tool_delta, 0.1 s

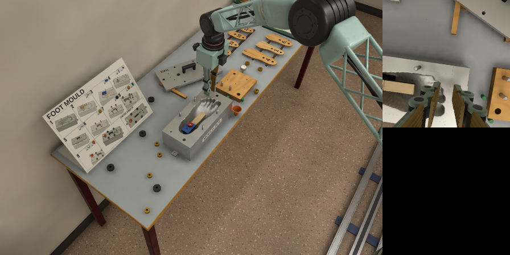R 89 1037 1040, 0 100 -2, 59 2 81, 26. Base. Camera 1187, 0 79 62, 100 -1 0

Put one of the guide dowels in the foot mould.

R509555504499501500500 B500500500
